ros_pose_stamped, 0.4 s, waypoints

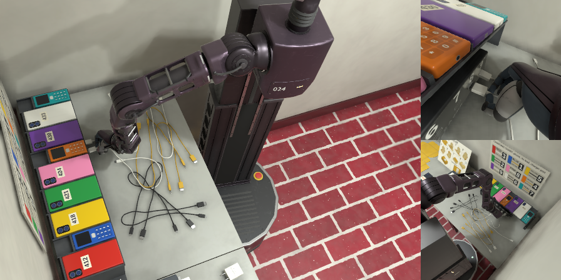R -13 -558 17, 8 -41 -91, -98 -18 0, 0, tips 15 31 89, 16 44 90, 6 36 59, -8 34 53, -17 33 48. Base. Camera 841 -529 1450, -49 22 -84, 22 97 12
pose: {position: {x: -0.0127, y: -0.5581, z: 0.0171}, orientation: {x: 0.749, y: -0.627, z: 0.166, w: 0.138}}
gripper: {position: 0.0000}
thumb: {thumb_x: 0.0148, thumb_y: 0.0308, thumb_z: 0.0893}
index: {index_x: 0.0160, index_y: 0.0436, index_z: 0.0904}
middle: {middle_x: 0.0057, middle_y: 0.0364, middle_z: 0.0594}
ring: {ring_x: -0.0082, ring_y: 0.0336, ring_z: 0.0529}
little: {little_x: -0.0174, little_y: 0.0327, little_z: 0.0481}
base: {forward: 0.0000, left: 0.0000, turn_left: 0.000}

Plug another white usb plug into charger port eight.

pose: {position: {x: -0.0092, y: -0.5664, z: 0.0209}, orientation: {x: 0.751, y: -0.623, z: 0.170, w: 0.139}}
thumb: {thumb_x: 0.0159, thumb_y: 0.0378, thumb_z: 0.0863}
index: {index_x: 0.0181, index_y: 0.0366, index_z: 0.0874}
middle: {middle_x: 0.0058, middle_y: 0.0365, middle_z: 0.0553}
ring: {ring_x: -0.0081, ring_y: 0.0335, ring_z: 0.0497}
little: {little_x: -0.0173, little_y: 0.0327, little_z: 0.0455}
base: {forward: 0.0001, left: 0.0000, turn_left: 0.000}
